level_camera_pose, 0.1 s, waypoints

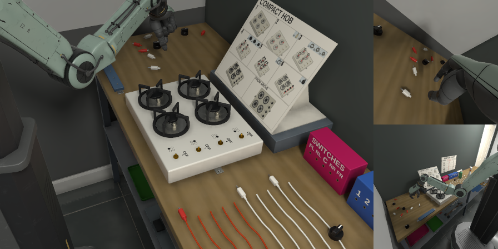R -75 646 1234, 20 98 2, 3 -2 100, 18, tips 20 30 149, 20 82 150, 8 53 90, -13 49 80. Base. Camera 1559, 0 64 77, 100 -1 0
R481661558520598502503498600018t500500500i500500500m500500500r500500500 B500500500

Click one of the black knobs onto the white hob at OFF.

R479664565519598503505496600018i500501500m500500499r500500501
